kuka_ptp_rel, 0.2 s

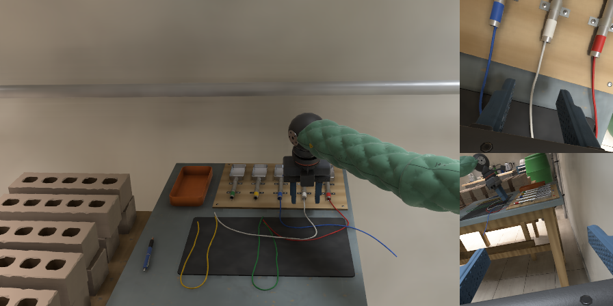R joints -26 13 -11 121 88 -41 100, 473 -50 931, 56 83 -7, 83 -56 -3, 110. L joints 6 51 -9 88 60 -74 147, 694 622 866, 23 -16 -96, -59 -81 0, 48. Torso joints 902. Camera -310 1452 1544, 79 -48 -39, -54 -84 -5

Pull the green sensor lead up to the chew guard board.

R: PTP_REL {A1 0.13, A2 0.00, A3 -0.04, A4 -0.12, A5 0.01, A6 -0.05, A7 0.06}
L: PTP_REL {A1 -0.42, A2 0.28, A3 0.27, A4 0.22, A5 0.23, A6 0.03, A7 0.02}
